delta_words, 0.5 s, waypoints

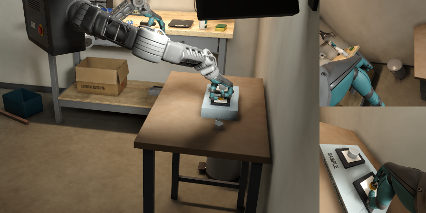R 272 686 1532, -1 100 -1, 96 1 27, 15, tips 17 26 107, 18 68 108, 6 43 73, -10 40 65. L -20 553 2159, 0 100 0, -82 0 -57, 96, tips 15 12 123, 21 -106 124, 4 -106 125, -13 -107 122. Base. Camera 740, 0 42 91, 100 -1 0

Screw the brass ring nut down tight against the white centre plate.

R right 1 up 1 ccw 23 tipleft 1 open 1t500500500i500500500m500500500r500500500 L right 0 tipaway 0 B500500500
